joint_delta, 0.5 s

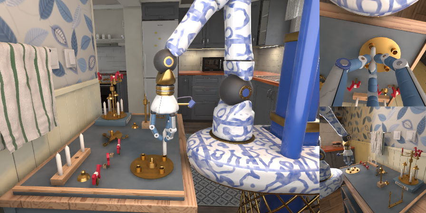R joints -18 -1 -4 144 -1 37 -51, 311 60 929, 1 -1 -100, 41 91 0, 7, tips 0 -12 146, 10 6 146, -10 5 146. Torso joints 518. Camera 321 668 1191, 1 -97 -25, -100 -1 -1

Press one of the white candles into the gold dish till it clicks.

R497515506514470465535493t500512494i485490489m516491490
